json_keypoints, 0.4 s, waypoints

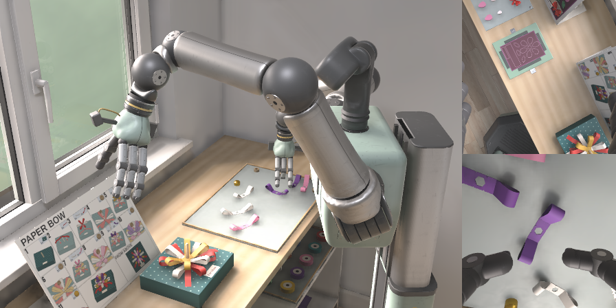R 160 -663 81, 5 5 -100, 1 100 5, 41, tips 0 -31 129, 23 102 130, 0 27 130, -23 102 129. L 589 196 551, 37 23 -90, 52 -85 0, 126, tips 0 76 145, 23 -74 147, 0 -74 147, -23 -74 147. Base. Camera 339 1317 1167, 0 -89 -45, -100 0 -1
{"right": {"points": [153.6, -669.5, 200.3, 159.2, -693.6, 79.0, 159.9, -632.9, 82.2], "thumb": [0.0, -31.4, 129.2], "index": [23.0, 102.3, 129.5], "middle": [0.0, 27.1, 130.3], "ring": [-23.0, 102.4, 129.4]}, "left": {"points": [544.8, 168.4, 659.0, 626.9, 133.6, 550.4, 550.6, 258.2, 551.1], "thumb": [0.0, 75.7, 144.9], "index": [23.0, -74.0, 146.6], "middle": [0.0, -74.0, 146.6], "ring": [-23.0, -74.0, 146.6]}, "base": [0.0, 0.0, 0.000]}

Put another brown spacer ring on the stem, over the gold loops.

{"right": {"points": [31.4, -683.3, 175.1, 27.0, -707.9, 54.1, 42.1, -651.1, 56.3], "thumb": [0.0, -29.4, 128.7], "index": [23.0, 102.0, 130.2], "middle": [0.0, 27.4, 130.5], "ring": [-23.0, 102.6, 128.8]}, "left": {"points": [545.0, 168.4, 658.7, 627.1, 133.6, 550.1, 550.7, 258.2, 550.9]}, "base": [-0.1, 0.0, 0.000]}
